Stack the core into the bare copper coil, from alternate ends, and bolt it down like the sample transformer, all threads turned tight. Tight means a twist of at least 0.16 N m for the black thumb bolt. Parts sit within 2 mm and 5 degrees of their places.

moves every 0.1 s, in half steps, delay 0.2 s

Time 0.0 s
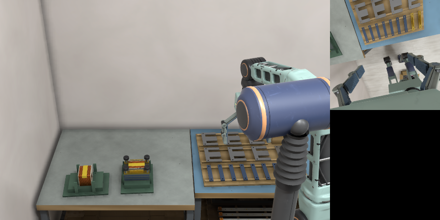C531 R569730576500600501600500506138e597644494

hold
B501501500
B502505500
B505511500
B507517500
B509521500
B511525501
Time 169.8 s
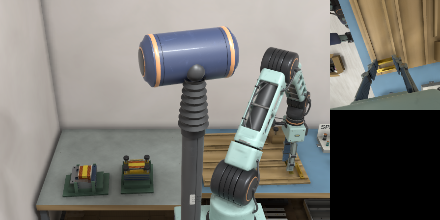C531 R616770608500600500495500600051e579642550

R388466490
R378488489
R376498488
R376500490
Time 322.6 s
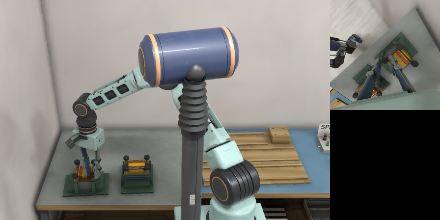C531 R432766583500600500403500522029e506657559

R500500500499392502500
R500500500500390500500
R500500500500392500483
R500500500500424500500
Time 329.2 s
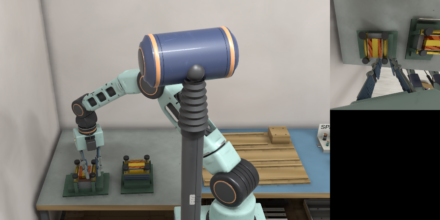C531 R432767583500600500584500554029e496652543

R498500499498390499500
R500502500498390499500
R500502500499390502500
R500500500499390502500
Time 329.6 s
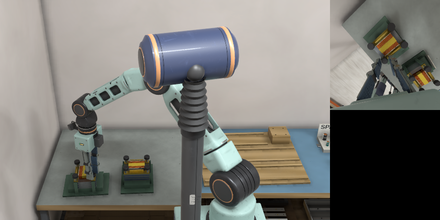C531 R432767583500600500516500599029e499653549

R500500500500392500500
R500500500500390500500
R500500500499390502500
R500500500499390502500
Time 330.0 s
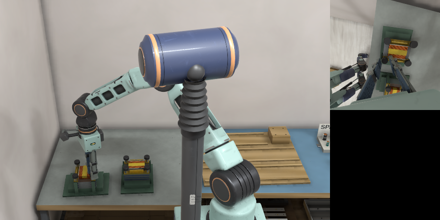C531 R432767583500600500437500578029e503656555

R501500498500392500500
R501500498500392500500
R500500500499390502500
R500502500499390502500
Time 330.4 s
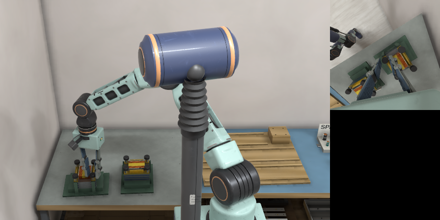C531 R432767583500600500400500505029e507659561

R498500499500392500500
R500500500500398500483
R500500500499436502500
hold
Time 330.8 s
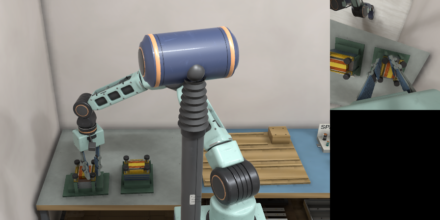C531 R432767583500600500429500430029e510663566

R500500500500498500500
hold
hold
hold
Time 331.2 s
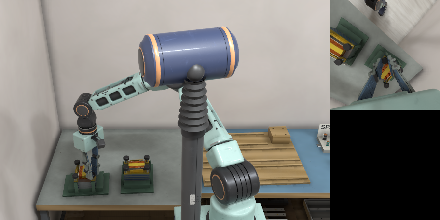C531 R432767583500600500443500418021e511663567

hold
R500500500501544498500
R500500500501588498500
R500500500501602498500
R500500500501604498500
R500500500501602498500
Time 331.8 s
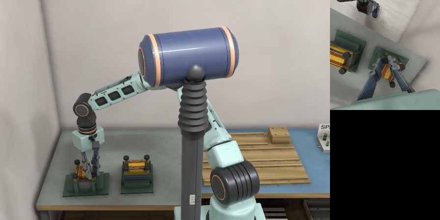C531 R432767583500600500414500449021e509661563

R500500500501602498500
R500500500501602498500
R500500500501604496500
R500500500501604496500
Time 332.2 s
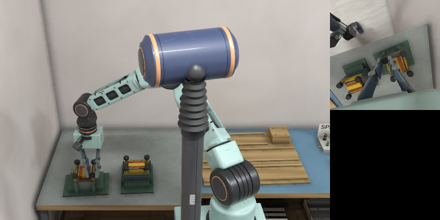C531 R432767583499600500403499524021e506657558

R502500501501602498500
R502500501500602500500
R501500503501602498500
R501500503501604498500
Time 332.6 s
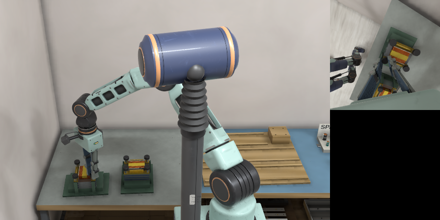C531 R432767583500600500449500586021e502654552

R501500503501602498500
R501500503501602498500
R501500503501602498500
R501500503501604498500
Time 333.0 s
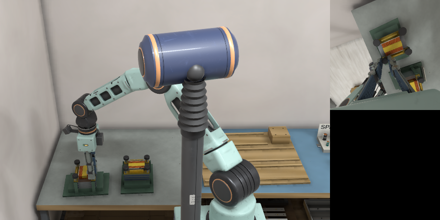C531 R432767583500600500524500597021e498653547

R501500503501602498500
R501500503503602499500
R501500503503604499500
R501500503503604499500
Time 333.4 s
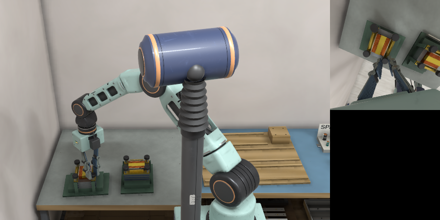C531 R432767582500600499586500552021e494652542

R501500503501604498500
R501500503501602498500
R501500503503602499500
R501500503503604499500
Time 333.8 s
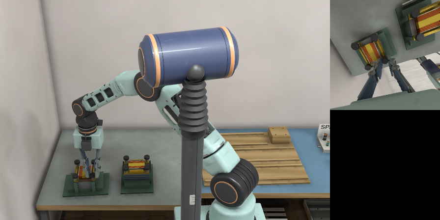C531 R432767582499600499597500475021e491652536

R501500503501604498500
R501500503501602498500
R500500504501602498500
R501500503503602499500
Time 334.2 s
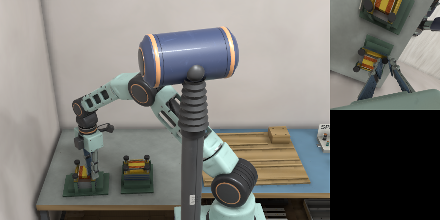C531 R432767582499600499551500414021e487653531

R499498504503598499500
R499498504503574499500
R499498504502550501500
R500500500500482500500
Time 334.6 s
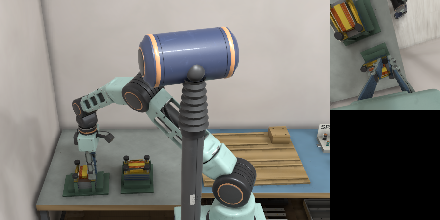C531 R432767582500600499481500402021e483654526

hold
R502500501
hold
hold
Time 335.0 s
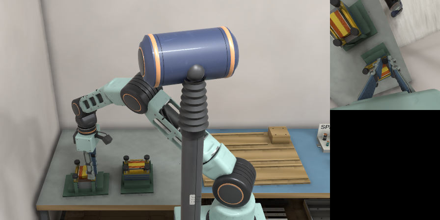C531 R432767582500600500483500401021e484654526

R502500501500498500514
hold
hold
hold
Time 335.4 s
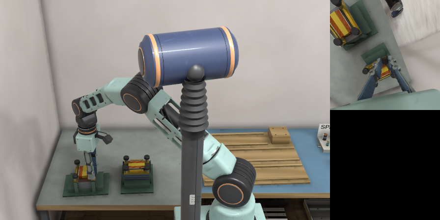C531 R432767582500600500484500401033e484654526

R498494499500480500500
R500480500500436500500
R499470502499402502500
R497474503497392501500
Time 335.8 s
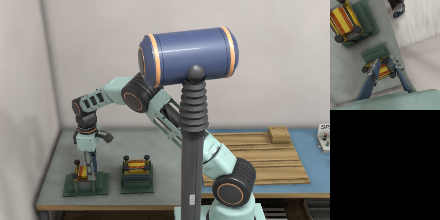C531 R432765582501600500506500400035e485653527

R490486509498392499500
R480496518500392500500
R473500526499392502500
R466500534499392502500
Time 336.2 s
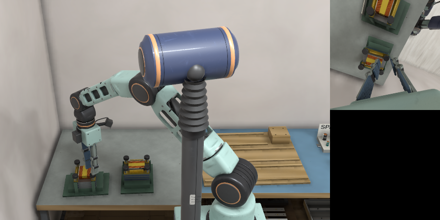C531 R430761585501600500578500437035e489652534

R463502537499392502500
R459502540499392502500
R461500541499392502500
R464500540499390502500
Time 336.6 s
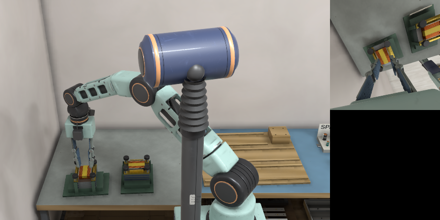C531 R422761593500600500599500514035e488661544

R468502533501390503500
R476502525501392503500
R484500515499392502500
R493500508500392500500
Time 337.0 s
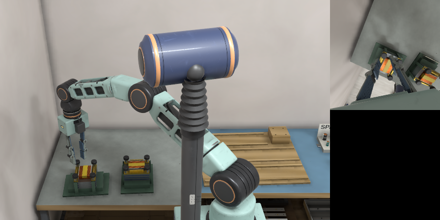C531 R415761600500600500556500583035e486672552

R497500503501392503500
R498500499501392503500
R500500500500390500500
R500500500500390500500
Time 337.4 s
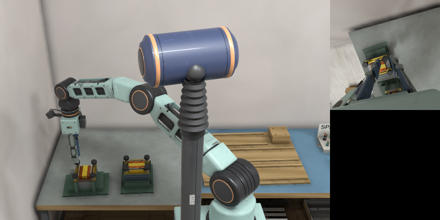C531 R414761601499600500477500597035e487675556

R500500500499392502500
R501500498499390502500
R500500500499392502500
R498500499499392502500
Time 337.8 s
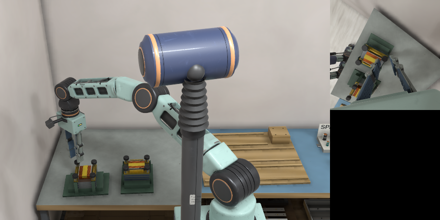C531 R414761601500600500413500548035e489676558

R500500500500392500500
R500500500502390501500
R498500499501390503500
R500500500499392502500
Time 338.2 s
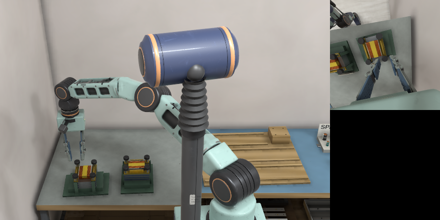C531 R414761601500600500405500468035e490678561

R500500500500412500500
R500502500500456500500
hold
hold
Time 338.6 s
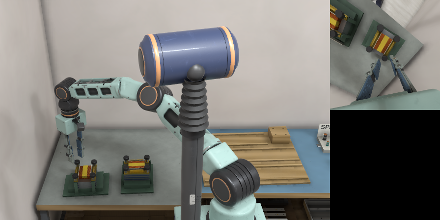C531 R414761601500600500440500420035e491679562

R500498500500500500500
hold
hold
R500510500500500500497
R503520499500500500495
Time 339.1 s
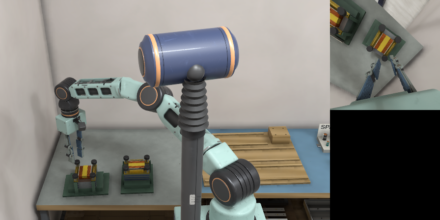C531 R414761601500600500441500419035e491679562

R504524500
R502520501500500500483
R500512500
R500504500
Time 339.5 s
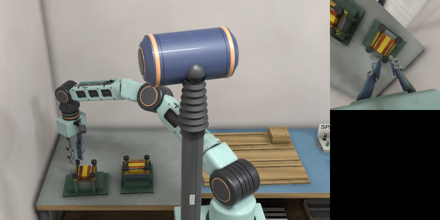C531 R414765601500600500441500419028e491680563

hold
R500502500500508500500
R500504500500548500500
R500504500500588500500
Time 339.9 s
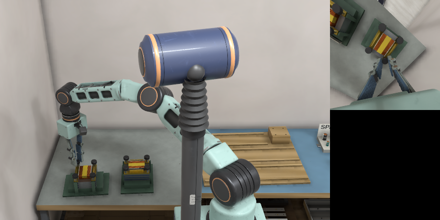C531 R414766601500600500440500420021e491680563

R500504500501606498500
R499504502501610498500
R501504503501610498500
R501504503501612498500
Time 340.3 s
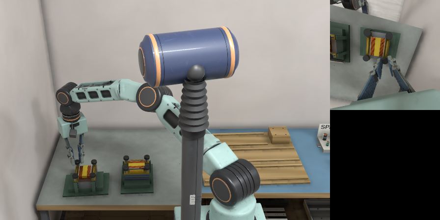C531 R414766601500600500404500472021e490678561

R501504503501612498500
R502504501499612497500
R504504501499612497500
R504504501499610497500
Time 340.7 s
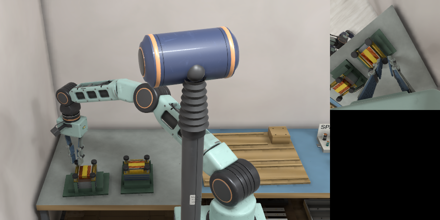C531 R414766601499600500415499553021e488676558

R504504501500612496500
R504504501500612496500
R504504501499610497500
R504504501499612497500
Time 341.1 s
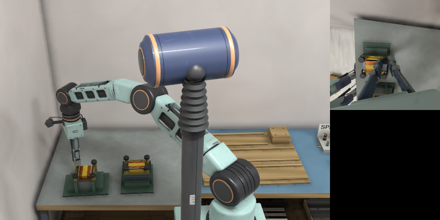C531 R414766601499600500482500598021e486676555

R504504500499612497500
R504504500501610498500
R504504500499612497500
R504504500499610497500
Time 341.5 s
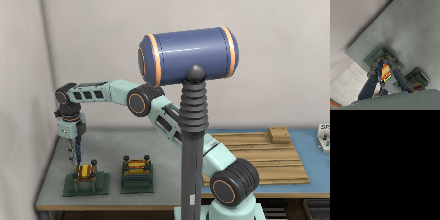C531 R414766601499600500562501579021e484675552

R504504500499612497500
R503504499499612497500
R503504499499612497500
R503502499501610496500
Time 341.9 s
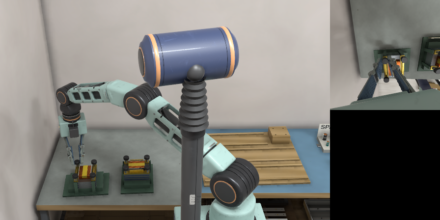C531 R414766601499600500600501507021e482675549

R503502499501612496500
R502502501499610497500
R502502501498610499500
R502502501501610498500
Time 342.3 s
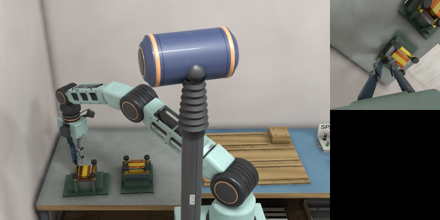C531 R414766601499600500572501430021e479675546

R502502501501610498500
R501502503501612498500
R501502503501612498500
R501502503501602498500
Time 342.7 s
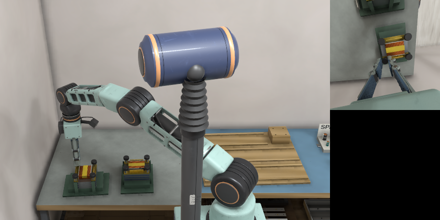C531 R414766601499600500496500400021e477676543

R501502503501562498500
R501502503500522500500
hold
hold
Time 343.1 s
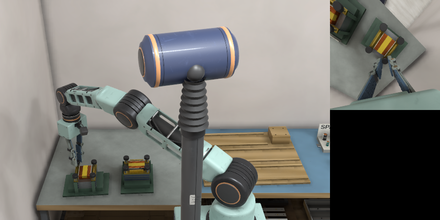C531 R414766601500600499441499420021e476677541

R500502504500500500510
R500502504500500500508
hold
hold
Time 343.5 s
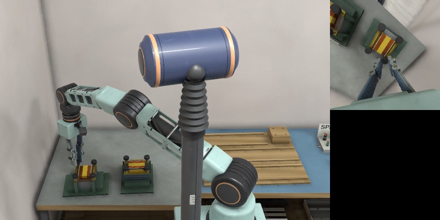C531 R414766601500600499440499420025e476677541

R499498497500490500500
R499500497500452500500
R500500500502412501500
R499500502500394500500
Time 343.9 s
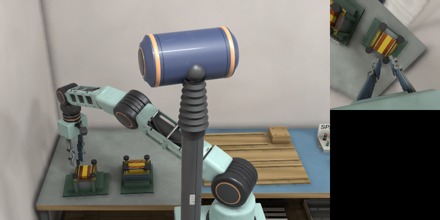C531 R415766601500600499446499416029e476677542

R500500500500390500500
R500500500499390502500
R500498500499390502500
R500498500500390500500
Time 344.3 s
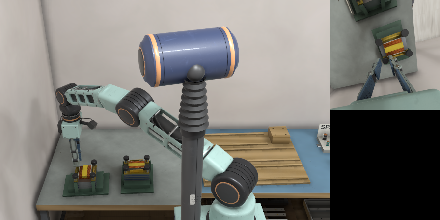C531 R414767601500600500523500403029e478676544

R500500500500390500500
R500500500499390502500
R500500500499392502500
R501502498500390500500
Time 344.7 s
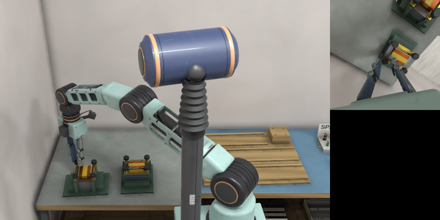C531 R414766601500600500588500452029e481675548

R500502500500390500500
R500500500500390500500
R500500500500390500500
R501500498500390500500
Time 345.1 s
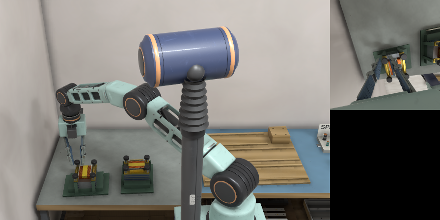C531 R414766601500600500594500533029e483675551

R500500500500390500500
R500500500499390502500
R500502500497392501500
R500500500500392500500
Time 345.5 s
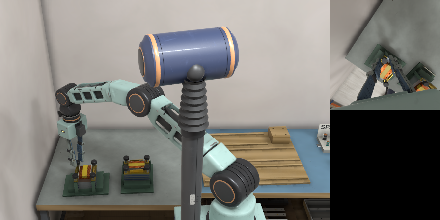C531 R414766601500600500538500592029e485675554

R500500500500390500500
R500498500500390500500
R500500500499390502500
R500502500499390502500
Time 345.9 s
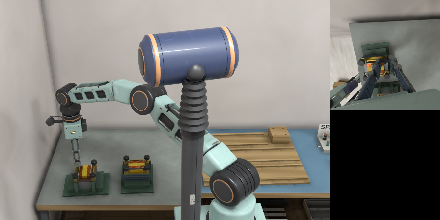C531 R414766601500600500457500591029e487677557

R500502500500388500500
R500500500500390500500
R498498499499392502500
R500500500499390502500
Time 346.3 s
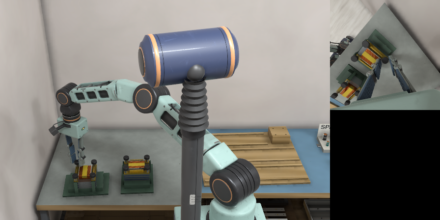C531 R415767601500600500404500529029e489678560

R500502500499390502500
R501500498499392502500
R500500500500398500483
R500500500500436500500
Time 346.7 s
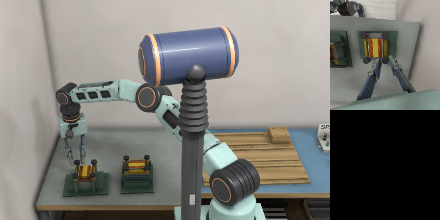C531 R415766601500600500414500448029e491680563

R500500500500478500500
hold
hold
hold
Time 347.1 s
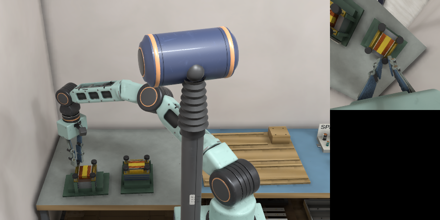C531 R414766601500600500441500419021e491680563

R500500500500508500500
R500500500500548500500
R500500500500588500500
R502500501501606498500
